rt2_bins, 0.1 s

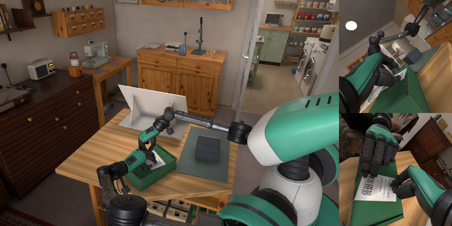R 637 9 88, 0 0 -100, 53 85 0, 0, tips 12 42 122, 23 49 125, 5 50 125, -10 41 60, -22 40 55. L 559 53 96, -1 -75 -66, 14 65 -74, 11, tips 15 -34 124, 23 -60 126, 6 -60 126, -10 -40 66, -21 -39 59. Base. Camera -7 564 791, 59 -64 -49, -72 -69 3

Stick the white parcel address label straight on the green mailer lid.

0 128 128 128 128 128 128 255 128 128 128 128 128 128 128 128 128 128 128 128 128 128 128 128 127 128 128 128 128 225 128 128 128 128 128 128 128 128 128 128 128 128 128 128 128 128 128 128
